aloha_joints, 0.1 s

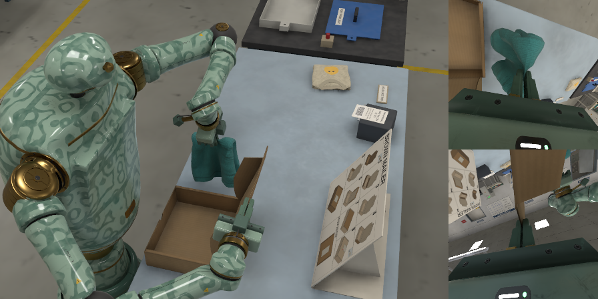R joints 63 37 -66 89 -41 55 86, 497 -14 304, -5 100 1, -99 -5 15, 2. L joints 101 55 -102 142 137 -136 141, 302 279 221, -2 40 -91, -4 91 40, 5. Torso joints 357. Base. Camera 775 -978 1366, -25 71 -66, 95 32 -1
[1.761, 0.952, -1.773, 2.472, 2.388, -2.378, 2.457, 0.05, 1.105, 0.652, -1.151, 1.552, -0.718, 0.962, 1.507, 0.02, 0.357, 0.000, 0.000, 0.000]

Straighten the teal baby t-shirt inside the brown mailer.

[1.762, 0.954, -1.773, 2.471, 2.387, -2.375, 2.452, 0.03, 1.111, 0.653, -1.156, 1.552, -0.722, 0.961, 1.516, 0.00, 0.357, 0.000, 0.000, 0.000]
